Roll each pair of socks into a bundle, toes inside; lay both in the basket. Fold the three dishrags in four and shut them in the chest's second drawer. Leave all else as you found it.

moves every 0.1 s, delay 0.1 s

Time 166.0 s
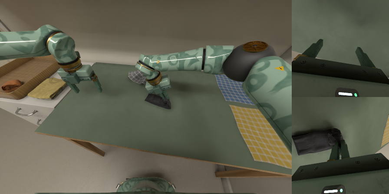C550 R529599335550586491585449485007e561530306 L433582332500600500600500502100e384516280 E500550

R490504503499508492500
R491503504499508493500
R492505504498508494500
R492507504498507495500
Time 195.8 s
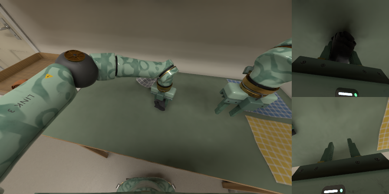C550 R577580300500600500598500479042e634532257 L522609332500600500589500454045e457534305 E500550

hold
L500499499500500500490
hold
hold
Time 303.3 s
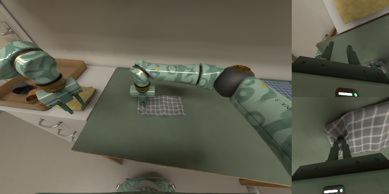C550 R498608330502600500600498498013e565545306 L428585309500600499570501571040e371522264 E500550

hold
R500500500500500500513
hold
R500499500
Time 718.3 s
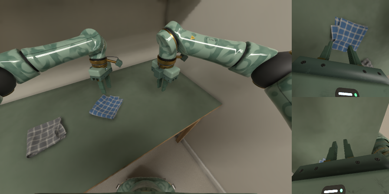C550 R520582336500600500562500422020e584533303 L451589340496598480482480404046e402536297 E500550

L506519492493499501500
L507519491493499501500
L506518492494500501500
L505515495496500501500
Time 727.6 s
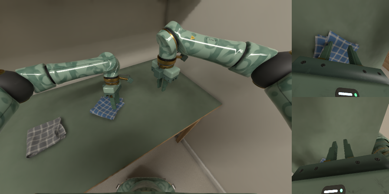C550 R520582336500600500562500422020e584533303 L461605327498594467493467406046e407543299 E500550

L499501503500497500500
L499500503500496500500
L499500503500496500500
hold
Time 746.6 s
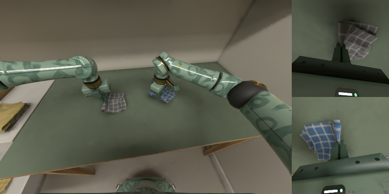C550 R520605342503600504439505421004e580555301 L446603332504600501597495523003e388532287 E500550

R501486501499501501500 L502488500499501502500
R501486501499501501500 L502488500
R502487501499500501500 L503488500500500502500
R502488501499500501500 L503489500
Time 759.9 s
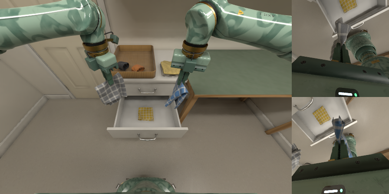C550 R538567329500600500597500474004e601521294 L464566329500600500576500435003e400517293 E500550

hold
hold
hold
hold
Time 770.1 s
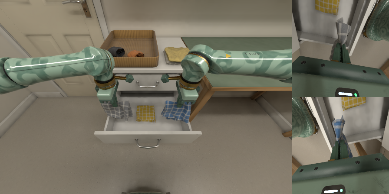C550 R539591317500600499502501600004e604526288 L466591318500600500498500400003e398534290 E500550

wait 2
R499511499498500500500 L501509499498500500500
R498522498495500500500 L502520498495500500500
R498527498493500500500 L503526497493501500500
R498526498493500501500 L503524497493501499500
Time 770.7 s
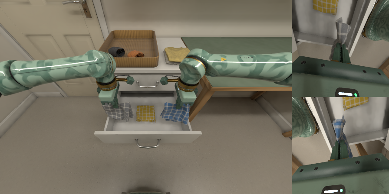C550 R539595317501600496502504600004e603528289 L466595318500600496498496400003e399537291 E500550

R497526497494500501500 L503523497493500499500
R498526497494500501500 L502524498493500500500
R499525498494500500500 L501524498494500500500
R499523498494500500500 L501523498494500500500
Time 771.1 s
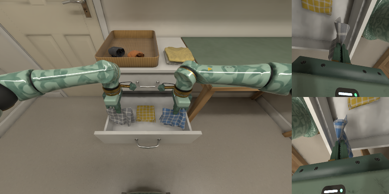C550 R538607316500599486502514599004e601535291 L467605317500599485498485401003e402543292 E500550

R499522498494500500500 L500523498494500500500
R500521499495500500500 L500521499495500500500
R500517503 L500517503
R500512508501500500500 L500512508501500500500
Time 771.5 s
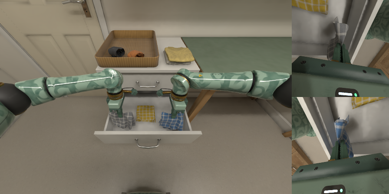C550 R538617315500597477502523597004e597541292 L467615316500597477498477403003e405549292 E500550

R500509511502499500500 L500509510503500500500
R500509511503499500500 L500509510503500500500
R500509511503500501500 L500509511503500500500
R500509511503500501500 L500509511503500500500
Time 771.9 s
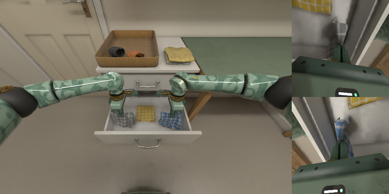C550 R538621319500598479501521598004e595544293 L467620320500598479498479402003e407553292 E500550

R500509511504500500500 L500509511504500500500
R500509511505500500500 L500510511505500500500
R500509512506500500500 L501510512506500500500
R500510513506500500500 L501510512506500500500
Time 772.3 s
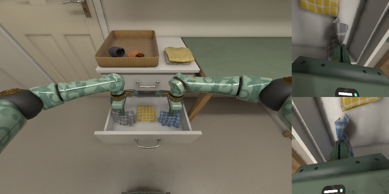C550 R538626324500599484501516599004e594546294 L467624325500599484498484401003e409555292 E500550

R500510512506500500500 L500510512506500500500
R500509511505500500500 L500509512505500500500
R500505507504500500500 L500505507504500500500
hold
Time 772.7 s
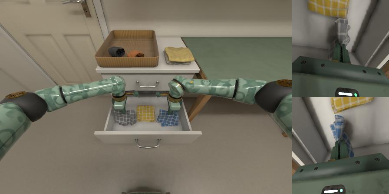C550 R538630329500600492502508600004e592548294 L468629331500600492498492400003e411558292 E500550

hold
hold
hold
hold
hold
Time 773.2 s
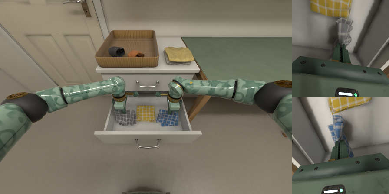C550 R538631330500600494502506600004e592548294 L468629331500600494498494400003e411558292 E500550

R500500500 L500500500
R500501502501500500500 L500501502501500500500
R500503503502500500500 L500503503502500500500
R500504504502500500500 L500504504502500501500
R500504504502500500500 L500504504503500501500
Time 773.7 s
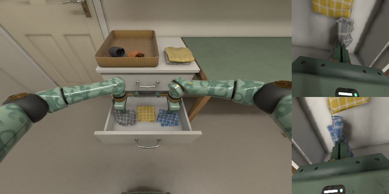C550 R538632331500600495502505600004e592549294 L468630332500600495498495400003e411559292 E500550

R500503504503500500500 L500503504503500501500
R500503504503500500500 L500503504503500501500
R500504504503500500500 L500504504503500501500
R500504504503500500500 L500504504
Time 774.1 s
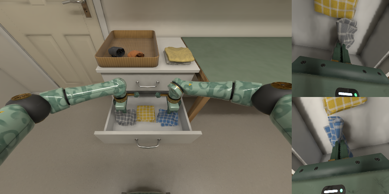C550 R538633333500600499502501600004e591550294 L468632334498600499498499400003e412560292 E500550

R500504504 L500504503503500500500
R500504504502500500500 L500504504503500501500
R500504504503500500500 L499504504503500501500
R500504503503500500500 L500503504503500501500
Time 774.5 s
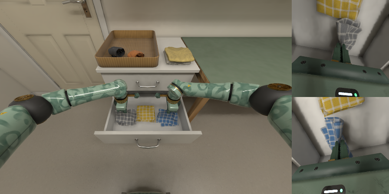C550 R539636335500600502502498600004e591551294 L468634336497600502498502400003e413561292 E500550

R500504503503500500500 L500503503
R499503504503500500500 L500504504503501501500
R499503504503500500500 L500504504503500501500
R500504504 L500504504503500501500
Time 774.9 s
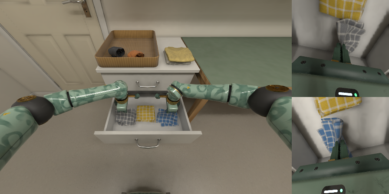C550 R538637337500600506502494600004e591553293 L468636338496600506498506400003e413562292 E500550

R500504504502500500500 L500504504503500501500
R500504504503500500500 L500504504
R500504504503500500500 L500503504503500500500
R500504504503500500500 L500503504503500500500
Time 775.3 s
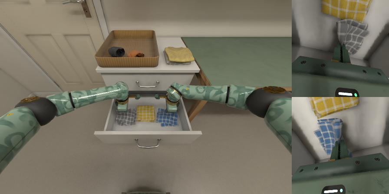C550 R538639338500600509502491600004e590554293 L468638340495599509498509400003e415563292 E500550

R500503505 L499504504503500501500
R500503505503499500500 L500504504502500501500
R500503504503500500500 L500503505502500501500
R500503504 L500503504502500501500
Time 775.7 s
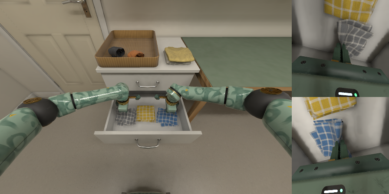C550 R538641341500599513502487599004e589555293 L468640342494599513498513401003e415564292 E500550

R500503505502500500500 L500503504503500501500
R500503505503500500500 L500503504
R500503504503500500500 L500503504502500500500
R500503504502500500500 L500503505503500501500
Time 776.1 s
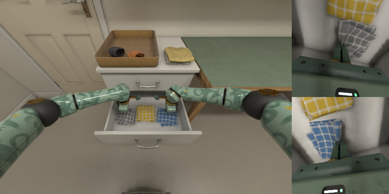C550 R538643343500599516502484599003e588556293 L468641344493599515498515401003e417565292 E500550

R500503504502500500500 L500504505503500501500
R500503505503500500500 L500504504502500501500
R500503504503500500500 L500503504502500500500
R500503504503500500500 L500503504503500500500
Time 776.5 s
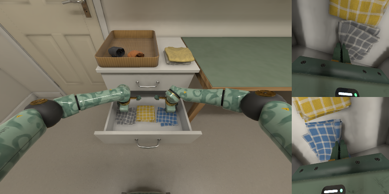C550 R539644345500598519502481598003e588557293 L468643346492598518498518402003e418566292 E500550

R500504504 L500503505503500501500
R500504505502500500500 L500503504
R500503505502500500500 L500503504502500501500
R500502504502500500500 L500503504
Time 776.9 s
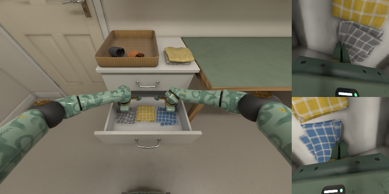C550 R539646346500598521502479598003e587559293 L468645348491597521498521402003e420567292 E500550

R501502504502500500500 L500503505502500500500
R501503505502500500500 L500503505
R500503505 L500503504501500501500
R499503504501500500500 L500503504501500501500
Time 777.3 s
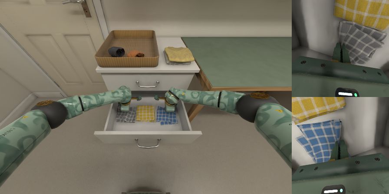C550 R539648349500597524502476597003e586560293 L468646350491597523498523403003e421568292 E500550

R500503504502500500500 L500503504502500501500
R500503504 L500503504
R500502504 L500502504
R500501502501500500500 L500501502501500500500
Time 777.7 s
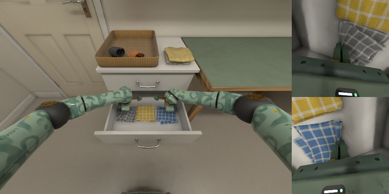C550 R539649350501597525502475597003e584561293 L468648352490596525497525403003e423569292 E500550

hold
hold
R500499500
R500499500500500500510 L500499500500500500510
R500499501501500500505 L500498501501500500505
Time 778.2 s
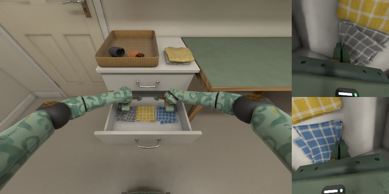C550 R539650351501597526502474597003e584562293 L468648352490596525497525403003e424569292 E500550

R500498502501500500507 L500498502502501500508
R500498502502500500500 L500498502
R500498502502500500507 L500499502502500500506
R500499502502500500500 L500498502
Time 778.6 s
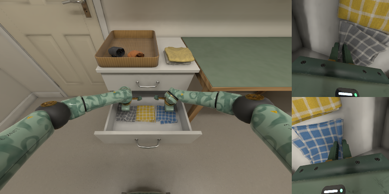C550 R539649352500596527502473596013e584562293 L468648353490596527496527404014e423569292 E500550

R500499502502500500507 L500499502502500500507
R500498501 L500498502502500500500
R500498501501500500506 L500499501502500500507
R500498502502500500500 L500498502502500500500
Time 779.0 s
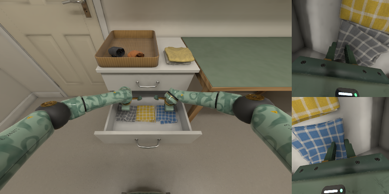C550 R539649352500596529502471596027e584562293 L468648354490595529497529404027e423569292 E500550

R500499502502499499507 L501499502502500500506
R501499502502499499500 L501498502
R500497501502500500500 L500497501501501500500
R500492500 L500492500
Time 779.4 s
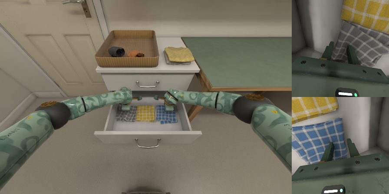C550 R539649353501595532501468595040e584562293 L468647355490594532497531405040e423569292 E500550

R500487499 L500487499501500500500
R500485499 L500485499
R500485498 L499485499
R500485499 L500485499
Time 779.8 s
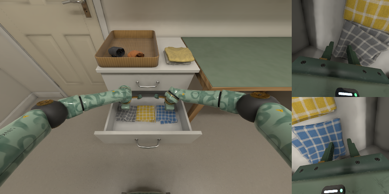C550 R539645353501595533502467595040e586559293 L468643355490594533496533406040e421567292 E500550

R501487499 L500487499
R500493499 L500493499
hold
L500499500
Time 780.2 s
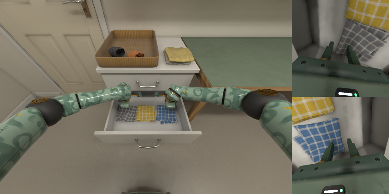C550 R539640353501595533502467595040e588556293 L468638354490594533496533406040e419565292 E500550

hold
hold
R500492492498500500500 L500492492498500500500
R500484485495500500500 L500485485496500499500
R500480482494500500500 L500481481495500498500
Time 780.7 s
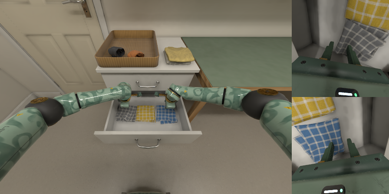C550 R539639352501595531502469595040e589556293 L468638353490594531496531405040e419564292 E500550

R500482481494500500500 L500482481494500499500
R500483481494500500500 L500483482494500499500
R500482481494500500500 L500483482494500499500
R500481479493500500500 L500482479493500498500e489487501
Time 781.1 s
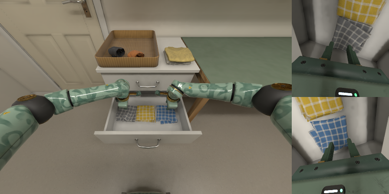C550 R539632345500597524502476597040e593550293 L468630346492597524497524403040e413561292 E500550

R500481477492500500500 L500481476492500497500
R500482476491500500500 L500481476492500497500
R500483477492500500500 L500482478493500498500
R500489485495500500500 L500489485495500499500
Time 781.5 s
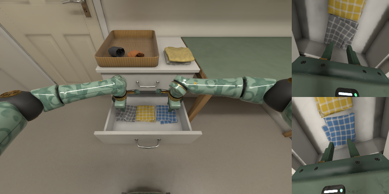C550 R538624335500599513502487599040e596545293 L468623337495599514498514401040e408556292 E500550

L500496494
hold
R500499500
hold
